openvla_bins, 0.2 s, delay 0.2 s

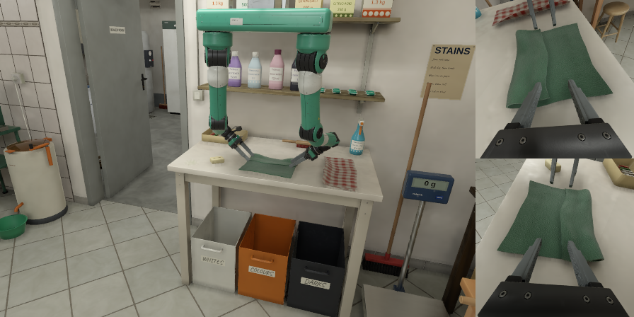R 293 25 1661, -73 48 48, 29 -41 86, 54. L 68 -10 1730, 69 72 0, -41 39 -82, 55. Base. Camera 666, 2 -93 -37

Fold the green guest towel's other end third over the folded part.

123 136 104 127 124 142 200 115 134 106 122 127 126 201 128 128 128
